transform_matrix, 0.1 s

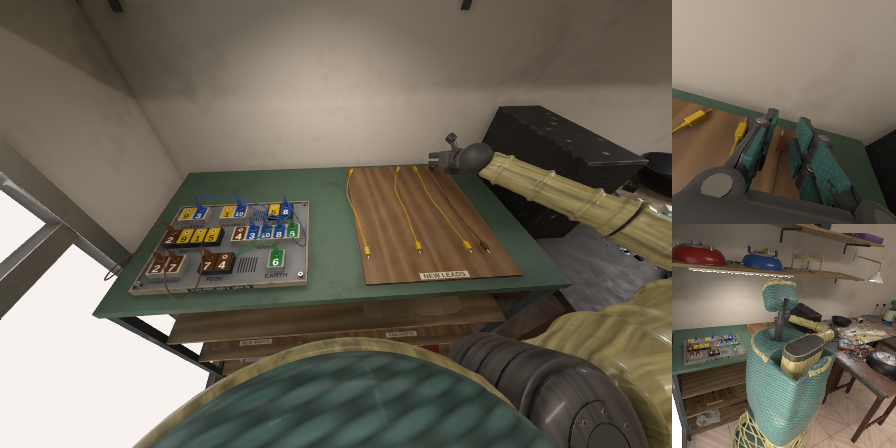R 704 -691 73, 82 -27 -51, -32 -95 0, 26. Base. Head -22 46. Camera 125 -32 528, 64 -26 -72, -38 -93 0
matrix: 0.480 -0.320 0.817 0.704 -0.164 -0.948 -0.275 -0.691 0.862 -0.002 -0.507 0.073; gripper: 0.026
base: 0.000 0.000 0.000
head: -0.387 0.804

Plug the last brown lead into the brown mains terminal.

matrix: 0.483 -0.303 0.821 0.709 -0.157 -0.953 -0.260 -0.698 0.861 -0.003 -0.508 0.058; gripper: 0.022
head: -0.385 0.804
